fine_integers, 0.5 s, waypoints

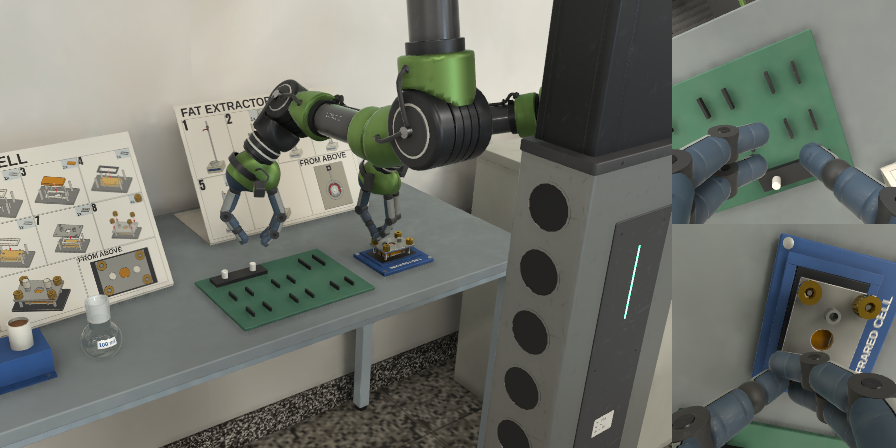R 403 -20 59, 0 0 -100, -95 -31 0, 0, tips 0 -6 144, 12 0 143, -12 9 147. L 362 285 139, 0 0 -100, 45 89 0, 20, tips 0 19 145, 12 -18 147, -12 -18 147. Base. Camera -678 854 681, 75 -53 -40, -57 -82 2
40303,-1984,5909,25463,-18390,3,0,0,-551,14384,1152,-33,14307,-1152,929,14672,36157,28547,13943,7233,30550,70,1961,0,1884,14540,1151,-1795,14658,-1152,-1779,14651,0,0,0

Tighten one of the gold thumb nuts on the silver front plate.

39865,-2057,5832,19646,-24490,-62,0,0,1418,13203,1151,-1061,13684,-1152,-966,13691,36145,28547,13945,7234,30551,70,1945,0,1890,14536,1152,-1720,14627,-1151,-1790,14646,-2,2,0
